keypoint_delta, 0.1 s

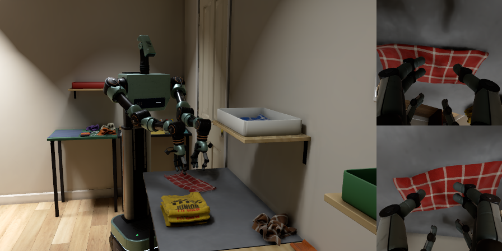R -32 563 1738, 11 99 4, -44 1 90, 50, tips 0 -34 146, 12 33 146, -12 33 147. L 66 561 1800, -8 99 -8, 62 -1 -79, 51, tips 0 34 146, 12 -33 147, -12 -33 147. Base. Camera 1413, 0 18 98, 100 -1 0

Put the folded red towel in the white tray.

R503525513497501503499500495t500500500i500500500m500500500 L487525502504501500499500507t500501500i500500500m500500500 B500500500
